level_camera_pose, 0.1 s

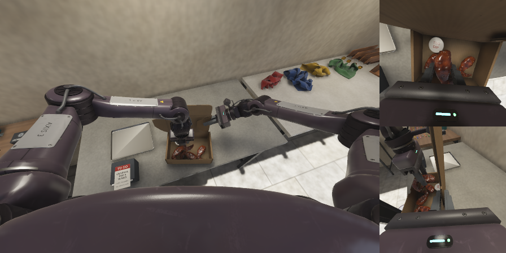R 84 564 383, -87 50 -5, -5 0 100, 8. L -37 622 298, 0 99 14, 100 0 5, 41. Base. Head 0 57. Camera 1555, 0 84 54, 100 0 0
R521641346413550495495500600008 L491655325500599514600500505041 B500500500 E500500

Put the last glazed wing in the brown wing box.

R521641346413550496495500600007 L499657327498599514599500515039 E499500
